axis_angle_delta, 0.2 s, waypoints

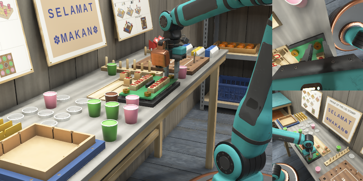R 376 -218 49, 0 -1 -100, -98 19 0, 33. Camera -34 1165 455, 36 -88 -31, -93 -38 -1

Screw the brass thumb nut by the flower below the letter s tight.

position: 0.0 -0.1 0.0; rotation: 0.00 0.00 1.00 33.2
